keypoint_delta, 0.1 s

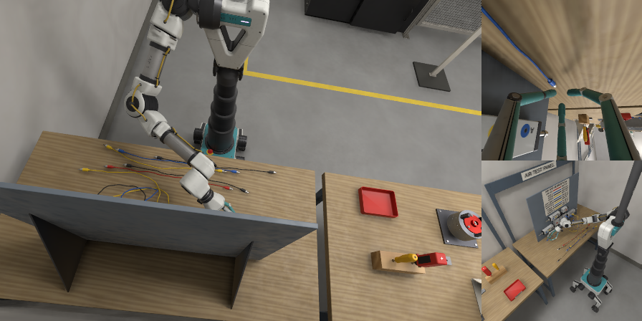R 136 1107 244, 64 68 -37, 71 -33 62, 27, tips 0 -20 200, 17 10 200, -17 10 200. Base. Camera 1964, 12 89 44, 99 -13 0

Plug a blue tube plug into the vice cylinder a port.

R502512482514495514490505494t500508497i490494496m510494496 B500500500
